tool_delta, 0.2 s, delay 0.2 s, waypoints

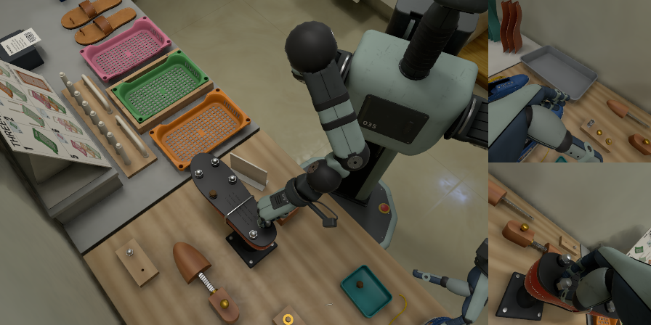R 59 907 329, -8 100 -3, -97 -9 -24, 5, tips 4 28 103, 14 54 106, 5 38 53, -9 36 47. L 315 738 121, -78 61 11, -13 -33 93, 81, tips 13 10 103, 18 -89 104, 3 -89 105, -11 -90 102. Base. Camera 1093, 0 88 48, 100 0 0

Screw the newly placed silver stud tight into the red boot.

R498501499506501472512t504489501i498509498m500499505r500498504 L500501500500500500500 B500500501
